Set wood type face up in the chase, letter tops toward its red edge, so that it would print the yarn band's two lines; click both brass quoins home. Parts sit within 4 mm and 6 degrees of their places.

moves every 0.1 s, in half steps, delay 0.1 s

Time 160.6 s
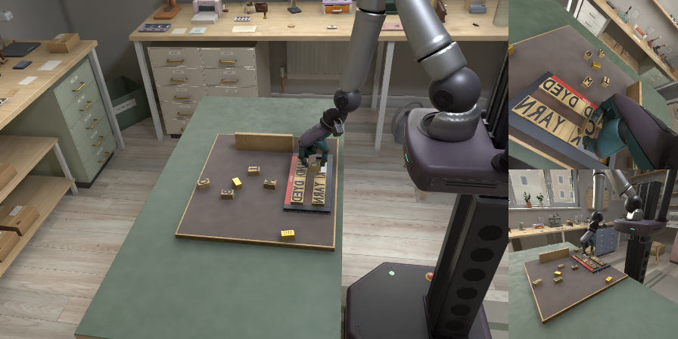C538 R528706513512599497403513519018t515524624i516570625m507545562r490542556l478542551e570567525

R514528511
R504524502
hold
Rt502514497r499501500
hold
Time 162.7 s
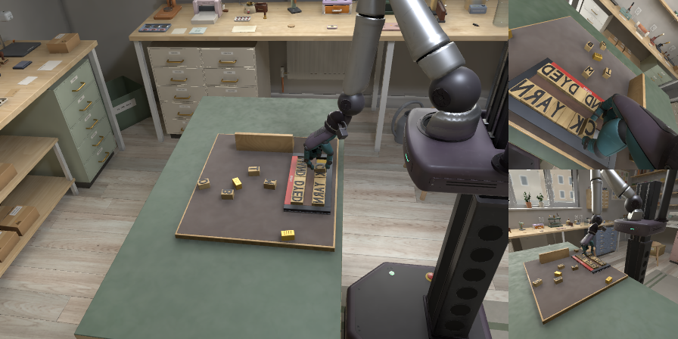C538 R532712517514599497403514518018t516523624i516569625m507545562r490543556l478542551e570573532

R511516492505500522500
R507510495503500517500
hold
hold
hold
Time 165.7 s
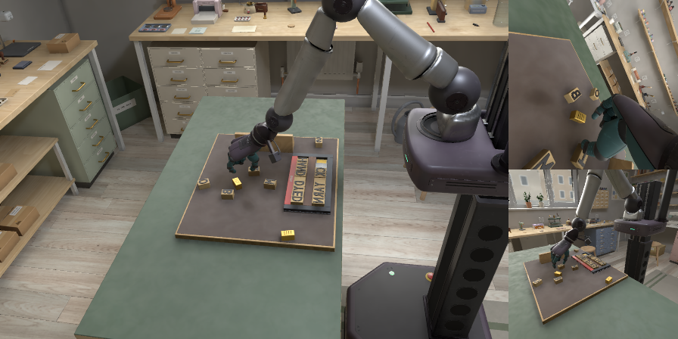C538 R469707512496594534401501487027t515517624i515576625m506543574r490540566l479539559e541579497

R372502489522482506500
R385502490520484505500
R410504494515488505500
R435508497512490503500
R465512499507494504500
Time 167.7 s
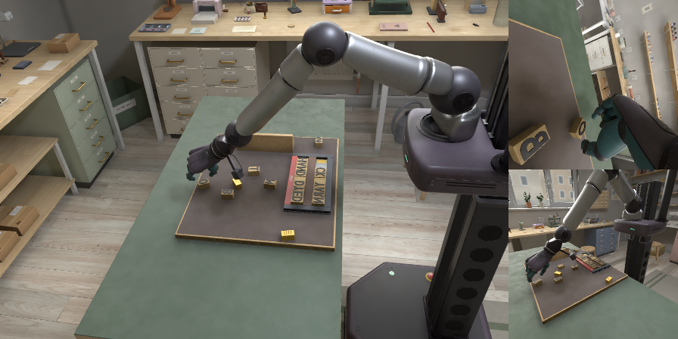C538 R440711510487586549404500473027t515517624i515576625m506543574r490540566l479539559e528597479

R503528504t500505500i500496500
R503516504
Rt500505500i500496500
Rt500504500i500496500
Rt500504500i500496500
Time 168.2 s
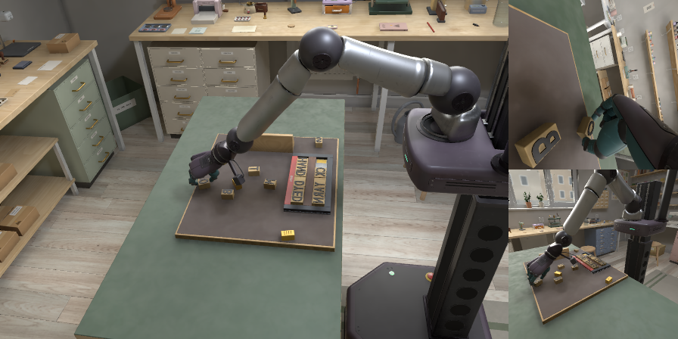C538 R440715511487586549404500473020t515523624i515572625m507543574r490540566l479539559e526601481

Rt500501500i500499500
Rt501506499i501495499m500500499r500500499
Rt501511498i502489498m500500497r500500497l500500497
Rt501514497i502486497
Rm500500497r500500497
R502496501t501515496i501486497m500500497r500500497l501501498
R502476501m500500497l501501498
R506454501498502499500m500500497r500500497l501501498
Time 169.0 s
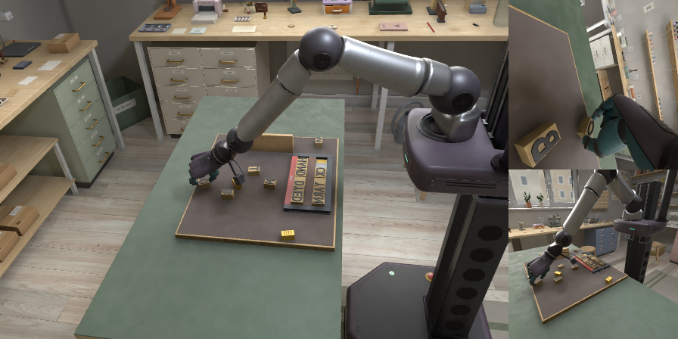C538 R440715511487586548404500473017t515525624i515571625m507543569r490540561l479540555e526601481

R522446504498504499500m500500497l500500498
R547454508499508497500t501513497m500500497r500501497l500500498
R583472512501512498500
R611488514502514496500m500501497l500501498e536440491
R632498517501518494500r500501499e538440496
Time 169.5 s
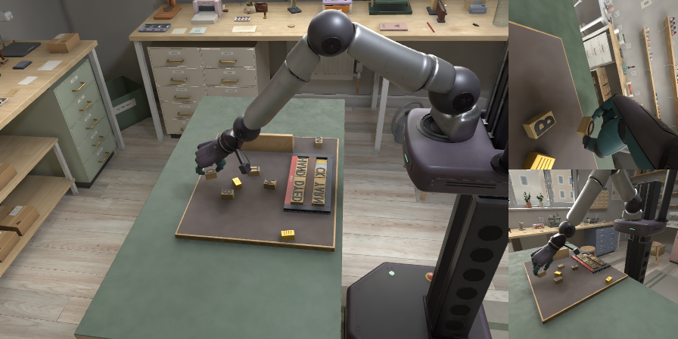C538 R449706512490587549402501478017t515525624i515571625m507544565r490541558l479540552e531591478

R639502521501518494500e537444498
R642502520501520494500e536448495
R643502521501520494500m500501499r499501499
R644502519502520492500
R643502521502520492500
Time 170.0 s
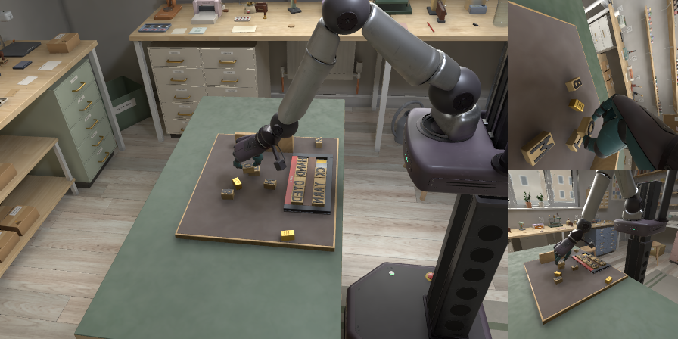C538 R480706516501587550400505492018t515525624i515571625m507545563r490542556l478541551e539579479

R644502519499520493500
R643502521499520493500
R643502521499520493500
R642502520499520493500
R635502519501518494500
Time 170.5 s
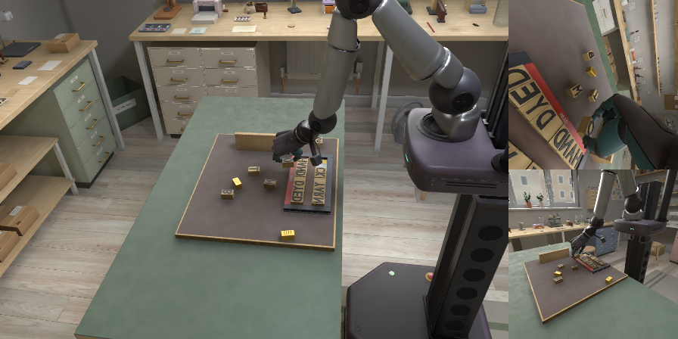C538 R508706519511586549401509505018t515525624i515571625m507545562r490542556l478541551e545572481

R621502517501516494500e519484525
R596508513500512496500e511492523
R571514510500510496500e501502521
R541522507499506497500e488512512
R519526502e480520508
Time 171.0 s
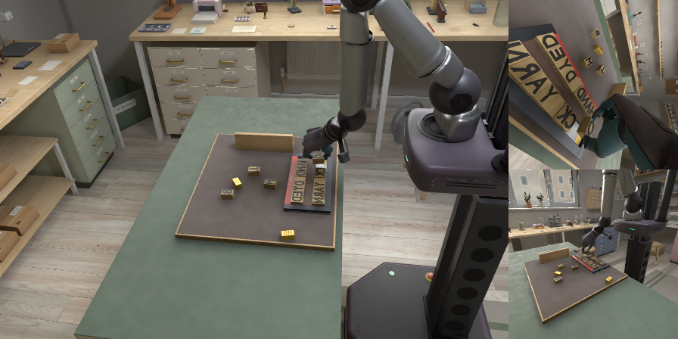C538 R533707522520586547402513517018t515525624i515571625m507545562r490542556l478541551e547570486

R505524503
hold
R502508501
hold
hold
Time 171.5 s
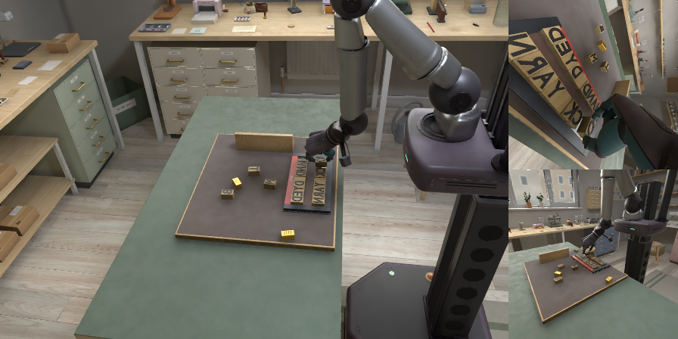C538 R534710523521586547403514518018t515525624i515571625m507545562r490542556l478541551e543574488

hold
R502506496
R501512494502500501500
R498512495
R496510498t500513497i503485496r500501499
R498508499501500507500
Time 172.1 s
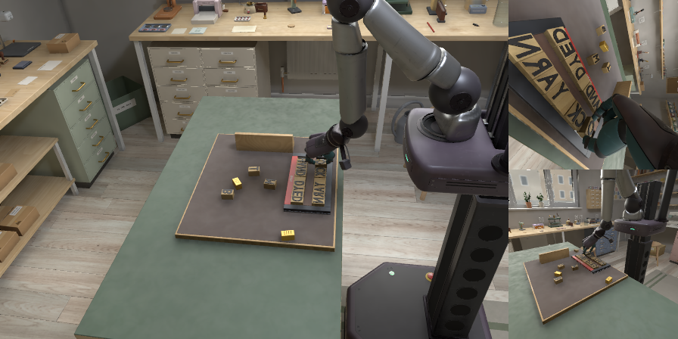C538 R534712522521586547403514518018t515525624i515571625m507545562r490542556l478541551e542576487

R504512497502500514500
R509514495504500520500
R512516495505500522500
R509512495503500517500
hold
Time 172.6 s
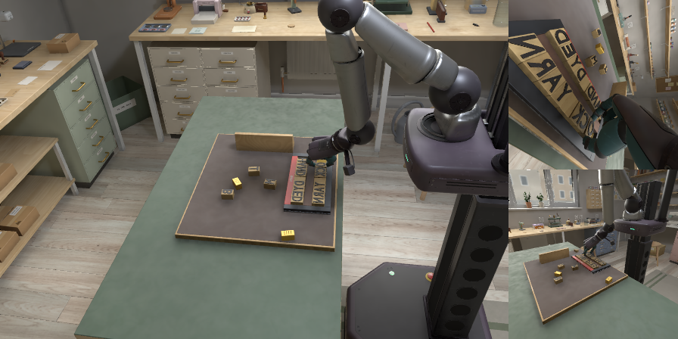C538 R534714521511586549402502518018t514524624i516570625m507545562r490543556l478541551e537582488

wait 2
Rt501511498i501489498
Rt500504499i500496499
Rt500499500i500501500
Rt500497500i500503500
Rt500497500
hold
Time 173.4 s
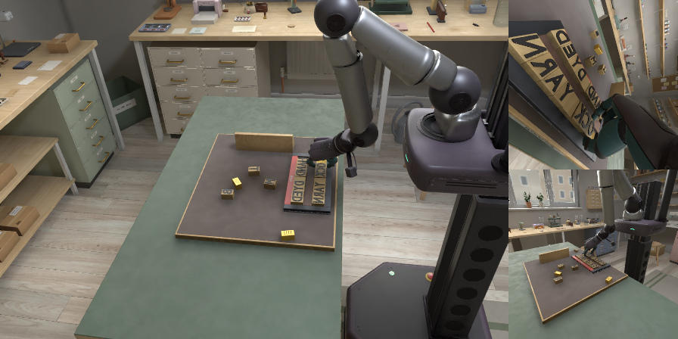C538 R535714521509586549402500518021t514523624i515573625m507545562r490543556l478541551e535584489

Rt500497500m500499502r500499501l500499501
Rm500498506r500499502l501498503
R502498501t501498500i500501500m500498507r500498506l501498505
R502480501m500499507r500499504
R503464504500496500500t501499500i500502500m500500506
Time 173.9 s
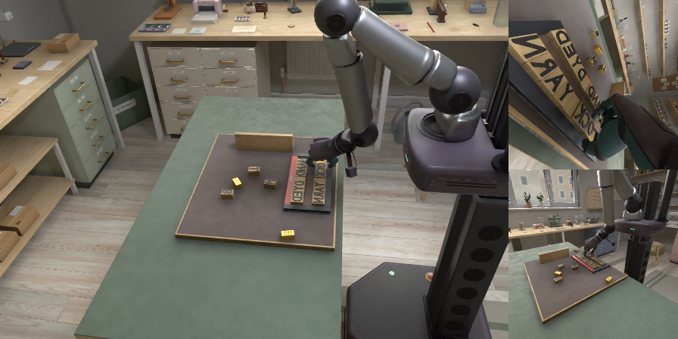C538 R534714521509586550402500518025t515519624i515574625m507543569r490541560l479539555e536584489

R505458513496484500500t500499500r500500502l500500502
R507468528490470502500
R508482542484456501500r500500502l500500502
R509494549482446500500r500500502
R510500552480440499500r500500502l501500502
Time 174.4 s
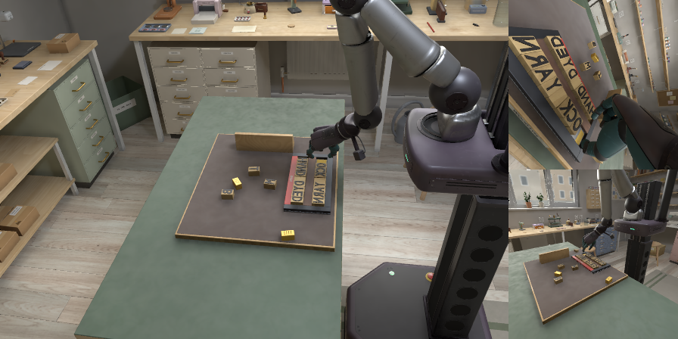C538 R535707524501589546400500503026t515518624i515576625m507543574r490541563l478539557e544575498

R510500552479438497500r500500502e592476621
R509500554480438495500e595478606
R510500558481438493500e582486582
R509500560482434491500e536502549
R508502562481432489500e494520522
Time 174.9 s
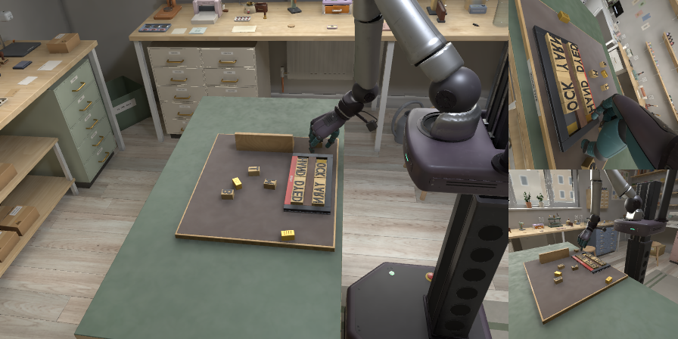C538 R535707536485595528411500455026t515518624i515576625m507543574r490541565l479539559e561572522

R509502564481426484500e467534513
R509504569482416478500e456552517
R510502576484410474500e452562521
R511502574486410473500
R510502567489418472500
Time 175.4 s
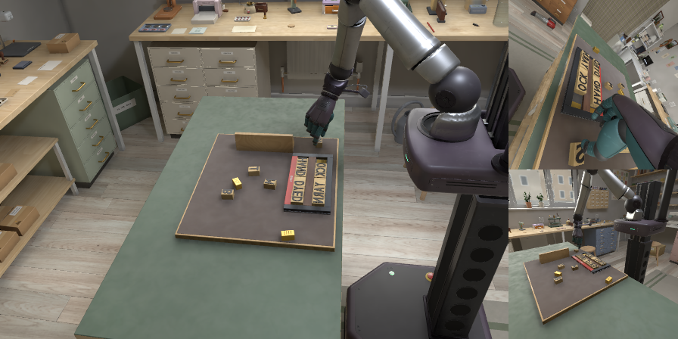C538 R536707550488599507452500412026t515518624i515576625m507543574r490541565l479539559e556580527

R506504552494434477500
R503508535497454483500
R502514519499474493500
R502516505
R502514501
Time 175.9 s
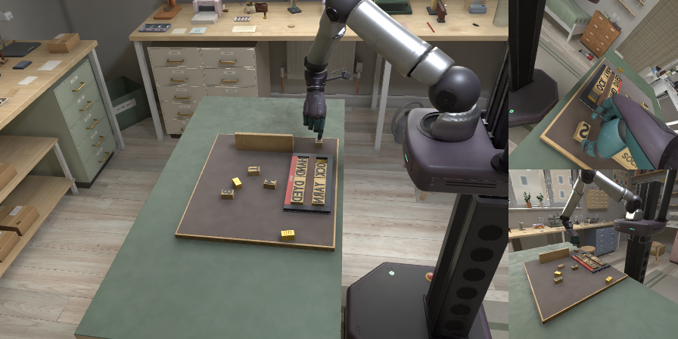C538 R538708559500600500490500401026t515518624i515576625m507543574r490541565l479539559e548592530

hold
hold
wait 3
R502500496
hold
hold
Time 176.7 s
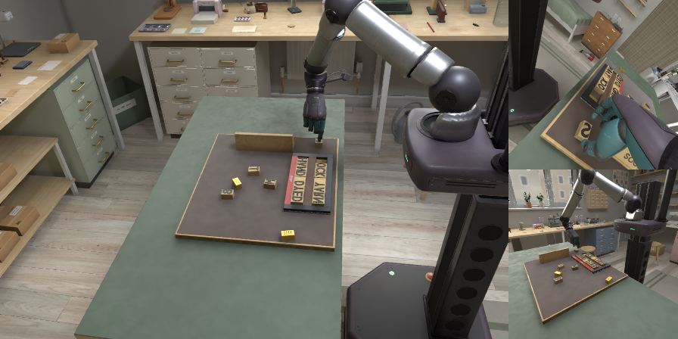C538 R538710559500600500490500400026t515518624i515576625m507543574r490541565l479539559e547593531

hold
R501504498
R499518497501500498500
R499532497
R499536497
R501530498t500505500i500496500
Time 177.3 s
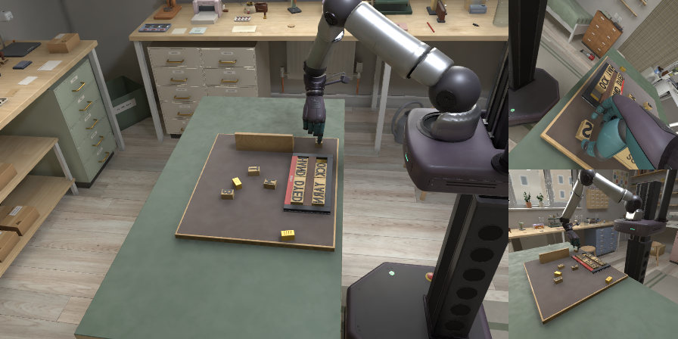C538 R537713559500600500490500400026t515518624i515576625m507543574r490541565l479539559e546595531

hold
R503508499t500505500i500496500
Rt500504500i500496500
Rt500501500i500496500
Rt500504499
Rt501509498i501491498m500500498r500500498l500500498
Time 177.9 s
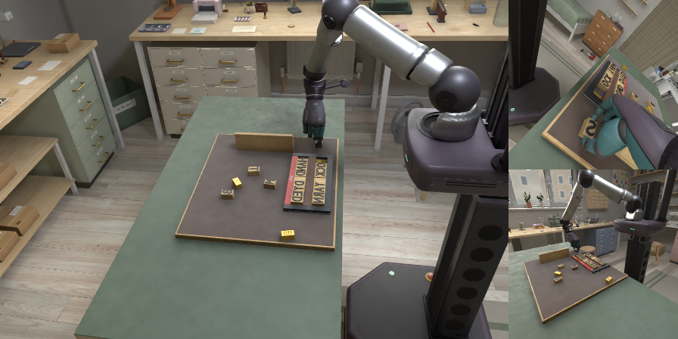C538 R537715559500600500490500400019t515523624i515571625m507543574r490541565l479539559e546598532

Rt501514497i501487497m500500497r500500497
Rm500500497r500500497l501500497
Rt501514497i502486497m500500497r500500497
R501498498t501514497m500500497r500500497l501501497
R501476498m500500497
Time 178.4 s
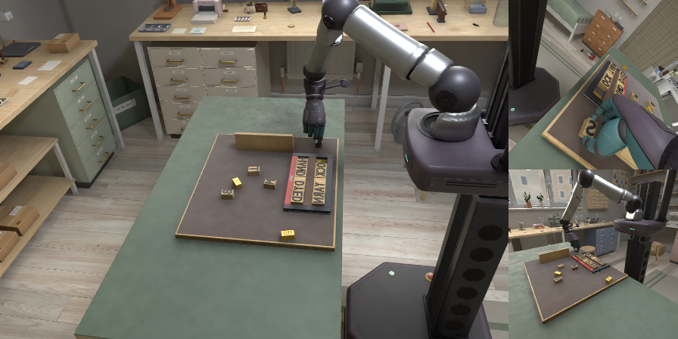C538 R537715559501600500490500400017t515524624i515570625m507543569r490541561l479539556e546598532

R502454496500502500500m500500497r500500497l500500498
R501444489500514500500m500500497l500500498
R500454478503532499500
R498472463504556500500m500501497r500501498l500501498e524440474
R498488450505574498500e526438470
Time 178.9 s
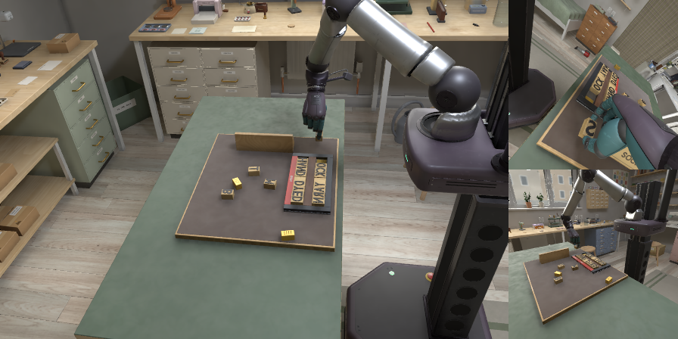C538 R537707558501600500483501401017t515524624i516570625m507543565r490541558l479540553e547591528

R498496441506588496500
R496500436506596496500m500501499r499501499l500501499
R496500436507598495500
R496502436505598494500
R495502437505598494500
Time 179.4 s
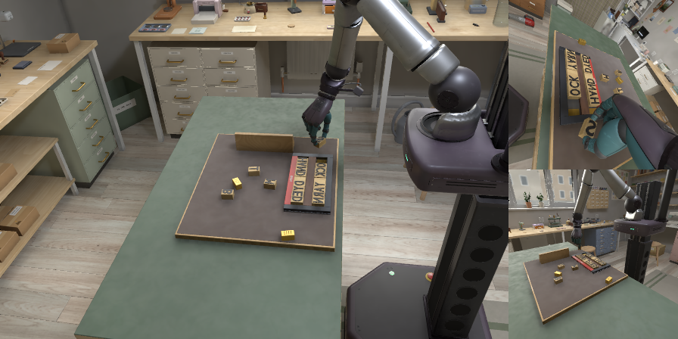C538 R536706544506600504423507437018t515524624i516570625m507545563r490542556l478541551e552578521

R495502437504598493500
R497500443504592493500
R499502448501584494500
R500506460500566496500
R501512471500548496500
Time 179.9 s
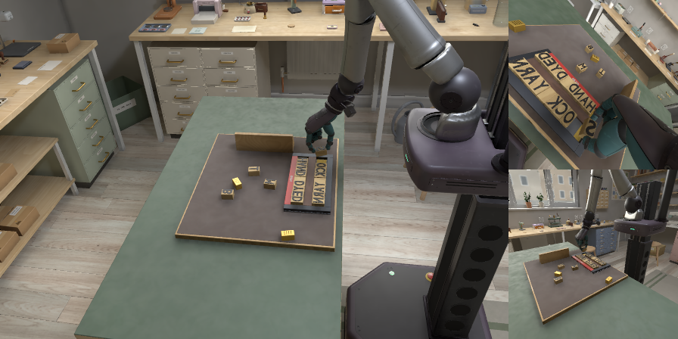C538 R535706532512599499401513501018t515524624i516570625m507545563r490542556l478541551e555569509

R501522485501528498500
R502528492
R501524498
R500514500
hold
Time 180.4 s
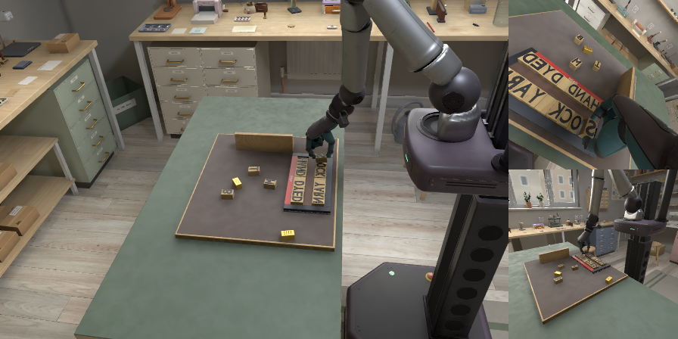C538 R535710529514599497403514518018t515524624i516570625m507545563r490542556l478541551e550572505

hold
R502502501
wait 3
R503506499
R503512499
R501512498
R498510499499500502500
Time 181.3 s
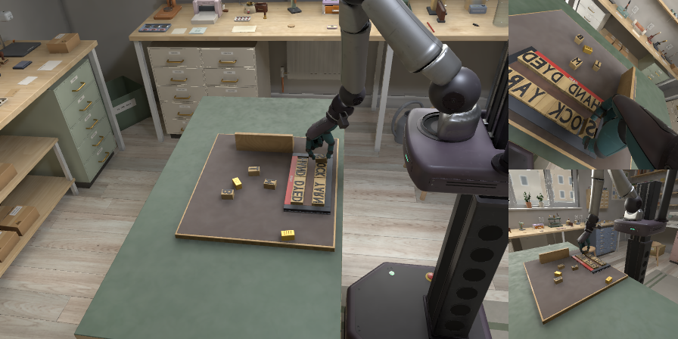C538 R535711529513599497403514518018t515524624i516570625m507545563r490542556l478541551e549573505

R499510497499500506500
R504512495500500513500
R507514495504500520500
R509514495505500522500
R508510497505500518500
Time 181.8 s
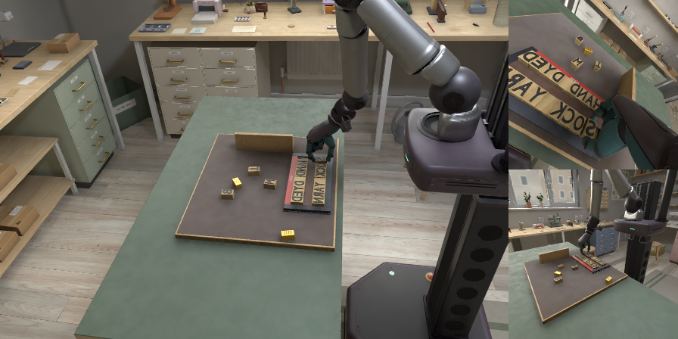C538 R535713528507600497402508518019t515524624i516570625m507545563r490542556l478541551e546577507

Rt502515497i501487497r500501500
hold
hold
R503502499
hold
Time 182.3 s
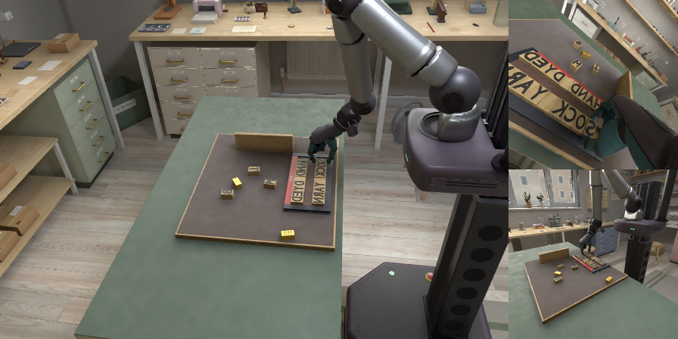C538 R535714528500600500402500518018t515524624i515570625m507545563r490543556l478541551e544580509

hold
Rt501507499i501493499
Rt500499500i500499500
Rt500498500i500502500
Rt500496500i500504500
hold
Rt500497500m500500501r500500501l500500501
Rm500499504r500499502
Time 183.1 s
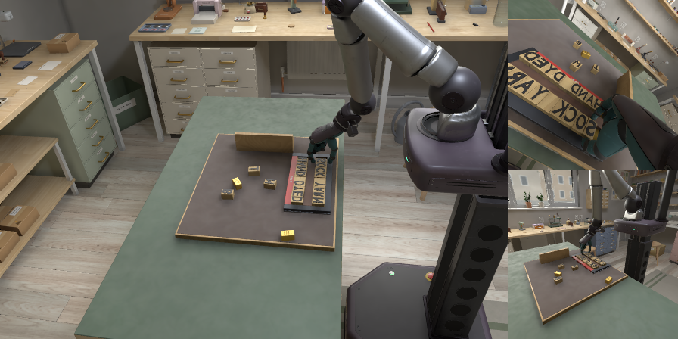C538 R535714528500600499402500518025t515520625i515574626m507545563r490543556l478541551e544580509

Rl500499501
Rr500500502l500500501
Rr500500501l500500501
R502490501l501500501
R502472501
R490460497500506500500t500499500i500501500m500499503r500498503l501498503
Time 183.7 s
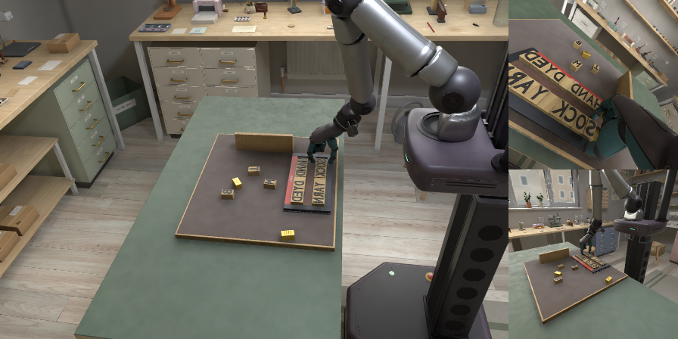C538 R535714528500600499402500518026t515519625i515574626m507544566r490542559l478541553e544580509

R469462491500514500500m500499505r500499505
R437476483500526500500m500500506r500499505l501499503
R406488474500538500500r500500504l501499502e494478408
R380496468500550500500m499500503l500500502
R367500462500556500500l500500502
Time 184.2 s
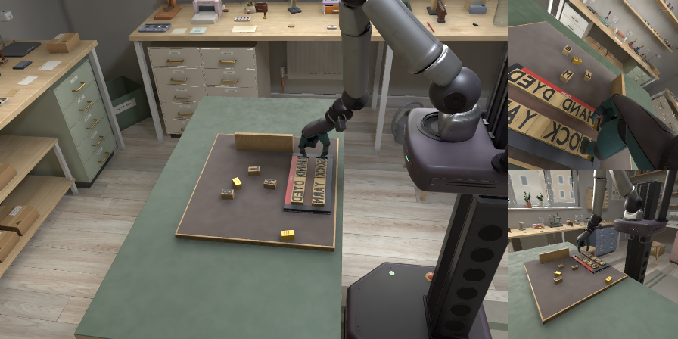C538 R526707526500600499405500531027t515518625i515575626m507544573r490540564l479539557e548572499

R362502459500558500500m500500501
R360502458502560501500l500500501
R357502459502560501500l500500501
R356500459502560501500
R361500461500556500500
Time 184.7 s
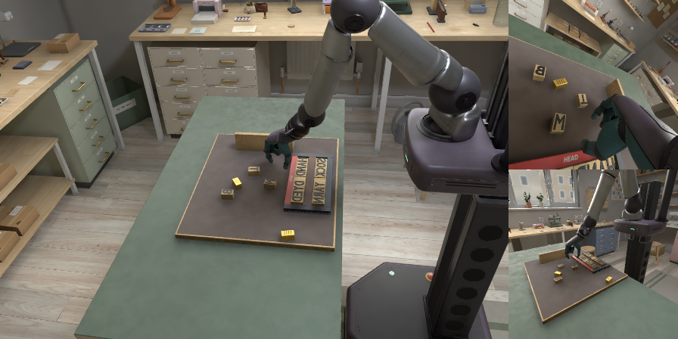C538 R497707518500600500427500568027t515518625i515575626m506543574r490541566l478539559e541578468

R369498463502552501500e484626354
R391500469502544501500e487616398
R417504478502534501500
R451510487502522501500
R476514495
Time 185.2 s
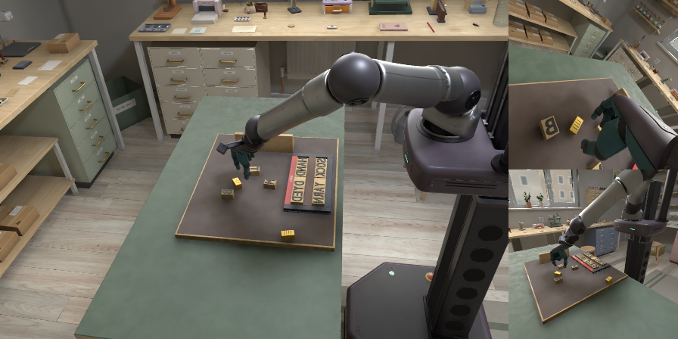C538 R470707510500600500456500590027t515518625i515575626m506544574r490541566l478539559e537602440

R494514499500504500500
R501510503
hold
hold
hold
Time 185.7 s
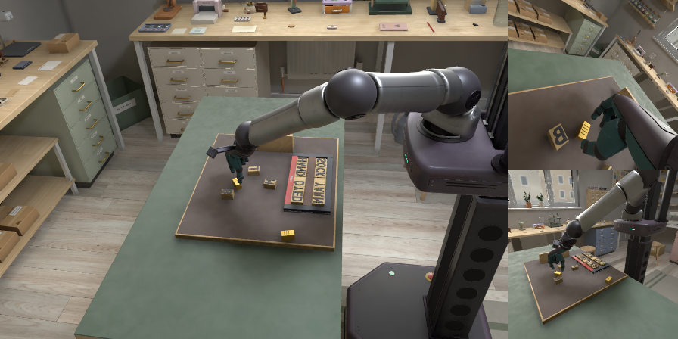C538 R467709509500600500461500592027t515518625i515575626m506544574r490541566l478539559e536607439

hold
hold
R503502504
hold
hold
R503500504
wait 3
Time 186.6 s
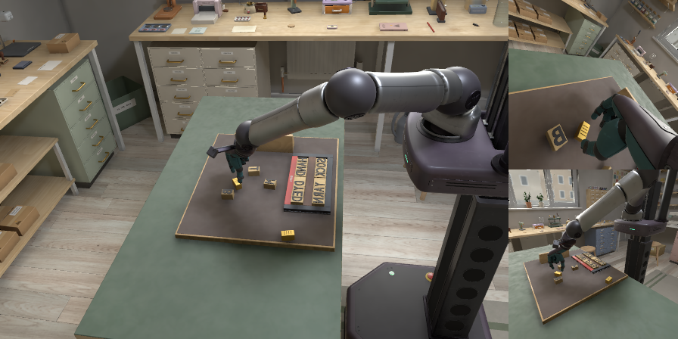C538 R467710510500600500461500592027t515518625i515575626m506544574r490541566l478539559e536607439

R502518501
R503534499
R503540499
R502530501t500506500i500494500
R502516501
Rt500505500i500494500
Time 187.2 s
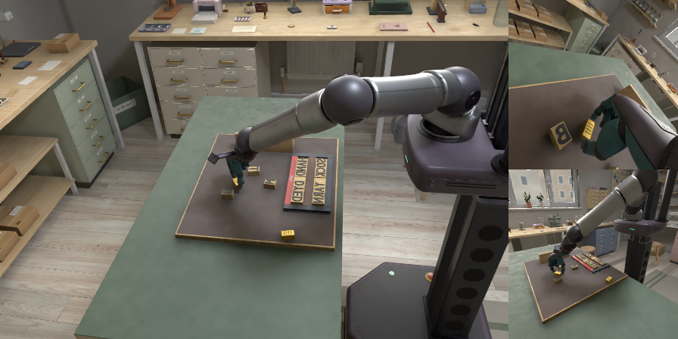C538 R467715509500600500461500592025t515519625i515574626m506544574r490541566l478539559e534611439

R502502501t500501500i500498500
Rt500505499i500493499m500500499
Rt501511498i501488497m500500497r500500497l501501498
Rt501515497i502484496
Ri502485496m500500497r500500497l501501497
R502498501t501516496i502485496m500500497r500500497
R502476501t501515496m500500497l500500498
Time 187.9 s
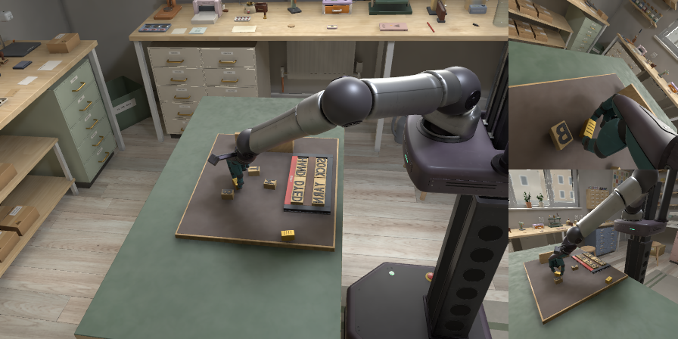C538 R467716509500600500461500592018t515523625i515569625m507544572r490541563l479540557e534612439

R505454504500498500500m500500497r500500497l500500498
R522444513500488500500
R548454525498476499500m500500497r500501497l500501498
R583474545495460497500
R609490560492448494500m500500497r500501498l500501498
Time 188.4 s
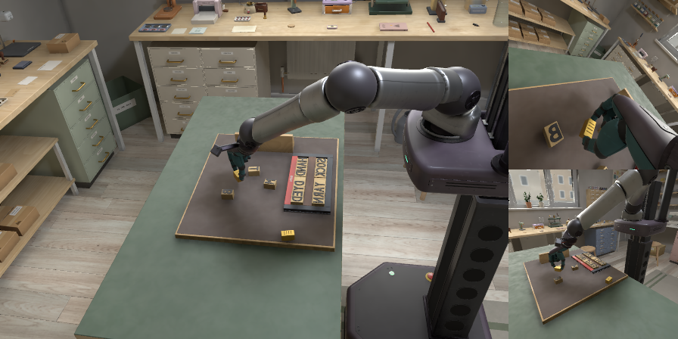C538 R470708511500600500455500589018t515524624i515569625m507544567r490541559l479540554e536602441

R623498567492438494500
R622498564494436495500m500501498r500501498l500501498e543378732
R619496562494436495500e560408723
R616498559494436495500e574436701
R616500559494436495500e586456684
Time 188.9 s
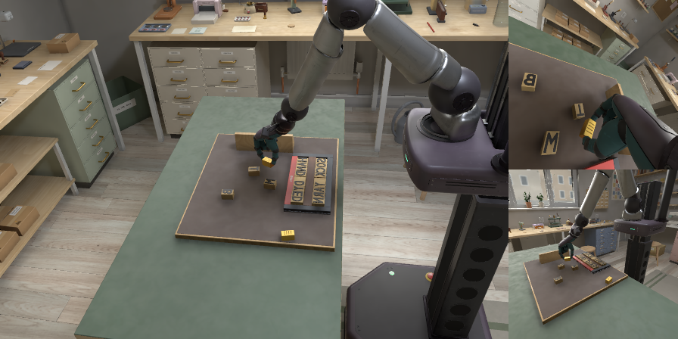C538 R494706524506600496422507563018t515524624i515569625m507545563r490542556l478542551e542575483

R613500555495440493500e598468673
R604502551495446493500
R584508543496458494500
R559516533498470495500
R531526518
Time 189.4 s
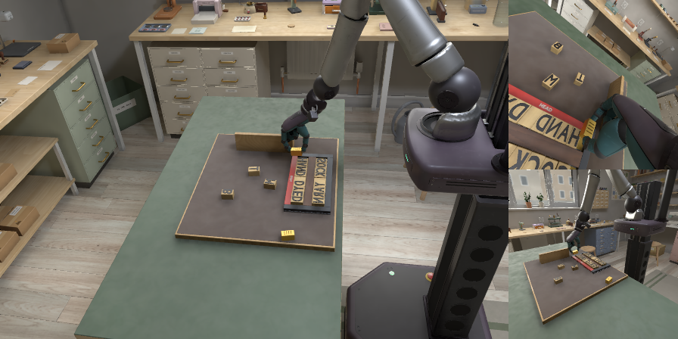C538 R516706534512599497404512527018t515524624i515569625m507545563r490542556l478542551e561569518

R514528507
R504524500
hold
R503506499
hold
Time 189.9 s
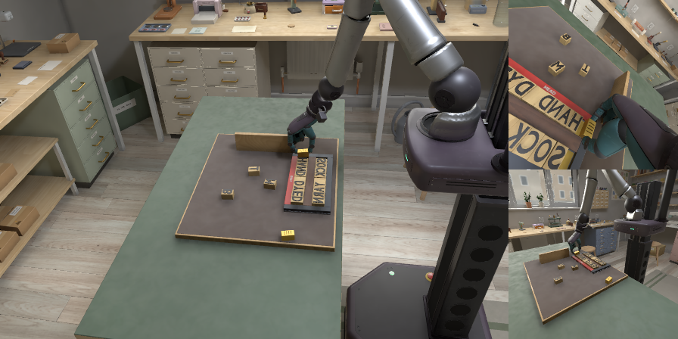C538 R521710538514599497403514517018t515524624i515569625m507545563r490542556l478542551e562572524

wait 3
R502502496
hold
hold
R501502498
hold
